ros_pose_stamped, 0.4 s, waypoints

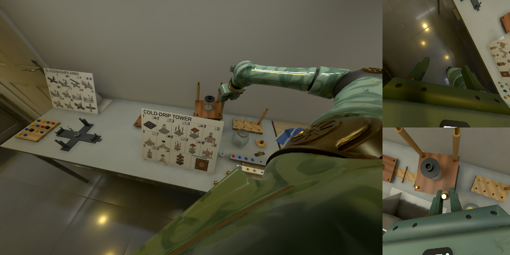R 443 -519 280, 45 -15 -88, -31 -95 0, 17. L 335 393 501, 37 0 -93, -2 -100 0, 78. Base. Head -36 49. Camera 95 -46 692, 53 -39 -75, -59 -80 0
right_pose: {position: {x: 0.4429, y: -0.5186, z: 0.2801}, orientation: {x: 0.958, y: -0.152, z: 0.240, w: 0.038}}
right_gripper: {position: 0.0167}
left_pose: {position: {x: 0.3349, y: 0.3935, z: 0.5010}, orientation: {x: -0.982, y: 0.008, z: -0.190, w: 0.000}}
left_gripper: {position: 0.0776}
base: {forward: 0.0000, left: 0.0000, turn_left: 0.000}
head: {pan: -0.635, tilt: 0.852}

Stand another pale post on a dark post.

right_pose: {position: {x: 0.4427, y: -0.5186, z: 0.2643}, orientation: {x: 0.958, y: -0.152, z: 0.240, w: 0.038}}
right_gripper: {position: 0.0000}
left_pose: {position: {x: 0.3348, y: 0.3934, z: 0.5011}, orientation: {x: -0.982, y: 0.008, z: -0.190, w: 0.000}}
base: {forward: -0.0001, left: -0.0001, turn_left: 0.000}
